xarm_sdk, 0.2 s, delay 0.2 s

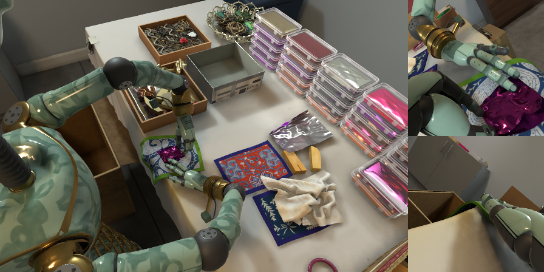R 368 6 712, -24 29 -92, -21 91 35, 26, tips 47 87 62, 22 120 81, 4 130 83. L 412 104 763, -22 -2 -97, -7 100 0, 7, tips 13 -26 105, 13 -54 105, 6 -37 62. Camera 192 -335 1476, 34 50 -79, 87 -50 6
right.set_servo_cartesian([367.7, 5.6, 712.1, 159.4, -9.2, -163.3])
right.set_gripper_position(269)
right.move_thumb(46.7, 87.1, 62.3)
right.move_index(22.4, 120.5, 81.3)
right.move_middle(3.9, 129.9, 83.0)
left.set_servo_cartesian([411.7, 103.9, 763.5, -179.9, -13.0, -176.1])
left.set_gripper_position(72)
left.move_thumb(12.7, -25.9, 104.9)
left.move_index(12.6, -54.0, 105.2)
left.move_middle(5.6, -36.6, 61.9)

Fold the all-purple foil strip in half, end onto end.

right.set_servo_cartesian([363.0, 3.0, 711.6, 159.8, -9.6, -163.4])
right.set_gripper_position(258)
right.move_thumb(45.9, 87.5, 62.4)
right.move_index(22.1, 120.1, 81.7)
right.move_middle(2.6, 126.9, 85.7)
left.set_servo_cartesian([411.2, 103.7, 760.2, -179.9, -13.1, -176.1])
left.set_gripper_position(93)
left.move_thumb(12.7, -25.2, 104.5)
left.move_index(12.5, -55.2, 105.5)
left.move_middle(5.6, -36.6, 61.5)
